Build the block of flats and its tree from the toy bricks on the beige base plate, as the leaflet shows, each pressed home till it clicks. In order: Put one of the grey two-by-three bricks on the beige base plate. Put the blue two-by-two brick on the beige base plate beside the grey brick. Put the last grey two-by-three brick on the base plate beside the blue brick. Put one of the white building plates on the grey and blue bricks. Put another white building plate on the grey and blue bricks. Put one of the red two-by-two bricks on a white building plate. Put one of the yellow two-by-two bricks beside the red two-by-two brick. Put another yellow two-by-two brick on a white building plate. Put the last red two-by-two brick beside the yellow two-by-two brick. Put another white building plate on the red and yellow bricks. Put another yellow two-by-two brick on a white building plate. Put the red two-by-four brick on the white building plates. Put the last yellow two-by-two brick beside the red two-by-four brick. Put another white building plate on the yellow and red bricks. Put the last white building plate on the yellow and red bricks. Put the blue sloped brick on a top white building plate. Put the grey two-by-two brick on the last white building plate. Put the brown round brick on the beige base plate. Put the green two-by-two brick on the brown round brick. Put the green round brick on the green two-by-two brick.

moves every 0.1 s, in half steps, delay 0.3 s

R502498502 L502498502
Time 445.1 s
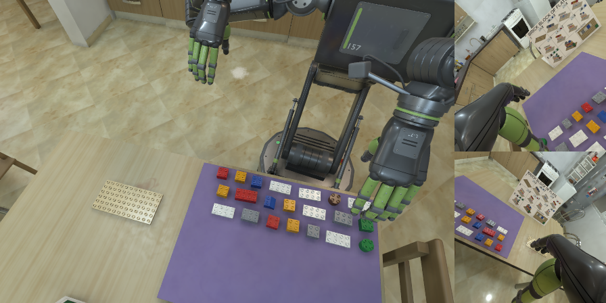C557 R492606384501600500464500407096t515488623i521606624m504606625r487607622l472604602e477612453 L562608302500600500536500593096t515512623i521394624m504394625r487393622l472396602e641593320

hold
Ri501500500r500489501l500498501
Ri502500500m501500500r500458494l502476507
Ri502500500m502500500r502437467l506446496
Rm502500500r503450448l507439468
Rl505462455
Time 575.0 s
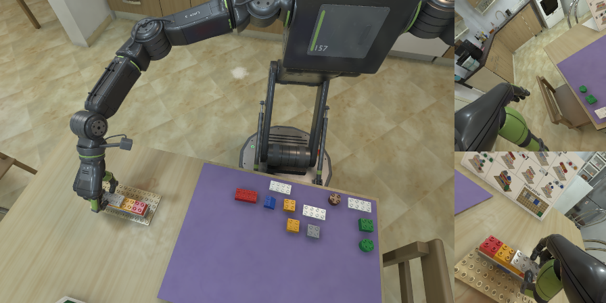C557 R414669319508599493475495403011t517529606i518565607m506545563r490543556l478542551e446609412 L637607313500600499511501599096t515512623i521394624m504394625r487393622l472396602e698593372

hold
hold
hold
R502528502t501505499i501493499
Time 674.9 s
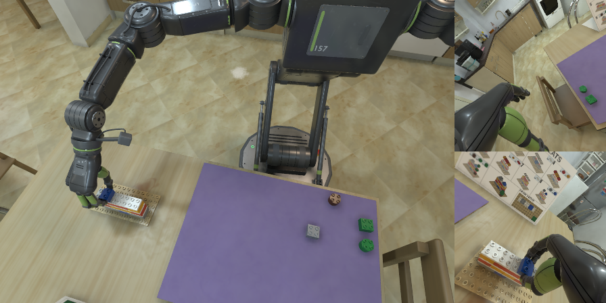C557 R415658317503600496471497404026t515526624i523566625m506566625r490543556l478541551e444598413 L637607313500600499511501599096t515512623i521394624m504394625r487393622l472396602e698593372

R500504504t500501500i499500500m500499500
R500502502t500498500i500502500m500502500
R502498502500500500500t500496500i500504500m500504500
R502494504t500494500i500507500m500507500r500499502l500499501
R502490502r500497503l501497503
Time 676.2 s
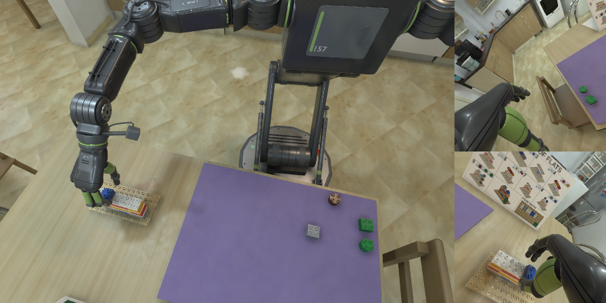C557 R424650316503600496471497404040t515520625i524574626m506574626r490540562l478539557e444596415 L637607312500600500511500599096t515512623i521394624m504394625r487393622l472396602e698593372

R607512489500498502500r500500502
R607510489l501499501e506504467
R607510489e508502463
R607510489
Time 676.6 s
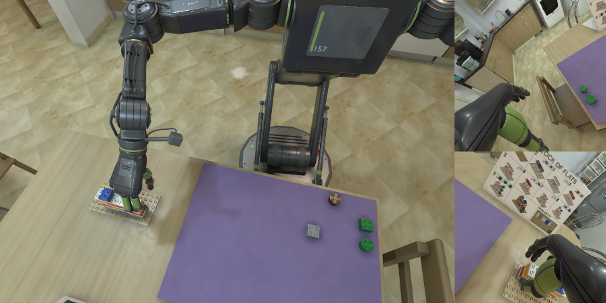C557 R448653313503600497472498404039t515520625i524574626m506574626r490540565l478540559e444597415 L637607312500600500511500599096t515512623i521394624m504394625r487393622l472396602e698593372

R607512489
R606510490
R606510490502498502500
R607510489e530514432
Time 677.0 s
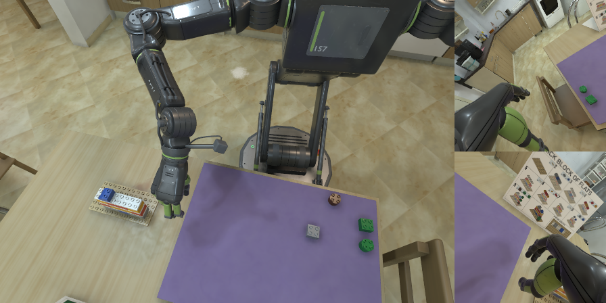C557 R471656311502600498472498404039t515520625i524574626m506574626r490540566l479539560e445598407 L637608312500600500511500599096t515512623i521394624m504394625r487393622l472396602e698593372

R607512489e536514429
R605512488e540516431
R606510490e548520430
R606510490500498502500e556520429
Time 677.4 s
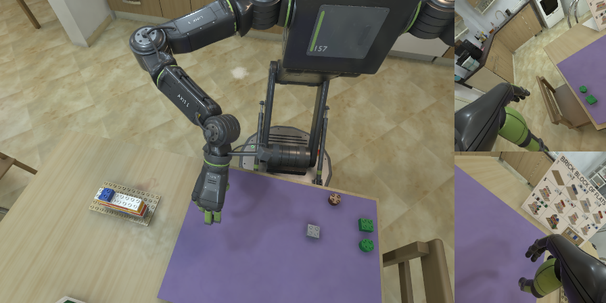C557 R495659308501600499473499404039t515520625i524574626m506574626r490540566l479539560e451602393 L637607312500600500511500599096t515512623i521394624m504394625r487393622l472396602e698593372

R606512490e562520430
R606512490e569520434
R604512490e575520437
R606512490e582516440
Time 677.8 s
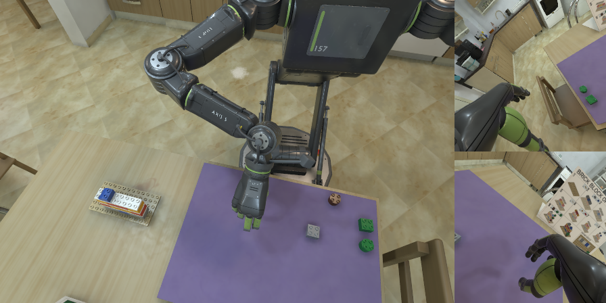C557 R519662305501600500474500403039t515520625i524574626m506574626r490540566l479539560e461606377 L637607312500600500511500599096t515512623i521394624m504394625r487393622l472396602e698593372

R604512490500498500500
R597510489
R576512493
R552512496
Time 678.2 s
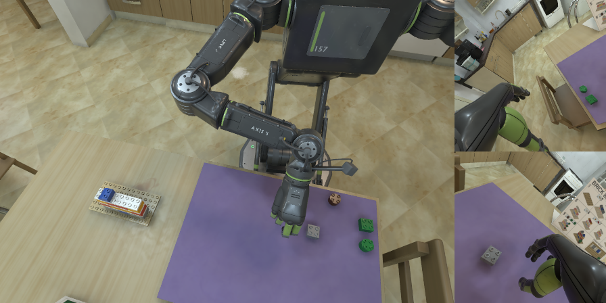C557 R542665302500600500474500403039t515520625i524574626m506574626r490540566l479539560e478610363 L637608312500600500511500599096t515512623i521394624m504394625r487393622l472396602e698593372

R526510499
R508506501
hold
R498500502
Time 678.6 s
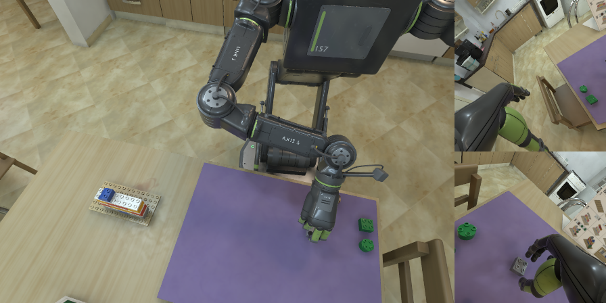C557 R557669300500600501475501403039t515520625i524574626m506574626r490540566l479539560e492614356 L637608312500600500511500599096t515512623i521394624m504394625r487393622l472396602e698593372

hold
hold
hold
hold
R496498500
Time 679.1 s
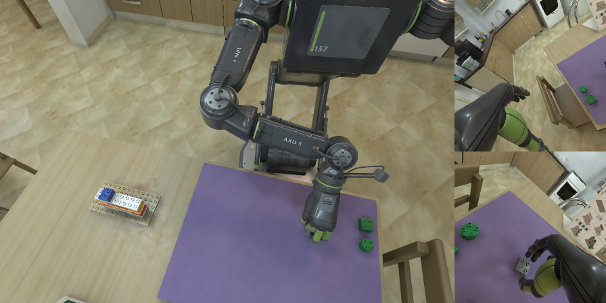C557 R558669300500600501475501403039t515520625i524574626m506574626r490540566l479539560e494615356 L637608312500600500511500599096t515512623i521394624m504394625r487393622l472396602e698593372

R494498501
hold
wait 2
R498504498
R497510494
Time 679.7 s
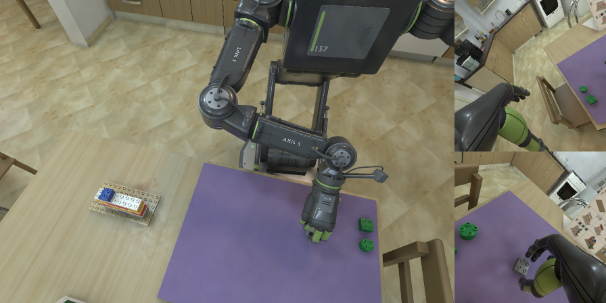C557 R557669300500600500475501403039t515520625i524574626m506574626r490540566l479539560e493615356 L637608312500600500511500599096t515512623i521394624m504394625r487393622l472396602e698593372

R499522494498500502500
R500530496t500507500i500494500m500494500e508508499
R500524500t500511500i500489500
R498514500t500505500i500494500m500494500
Rt500501500i500499500m500499500
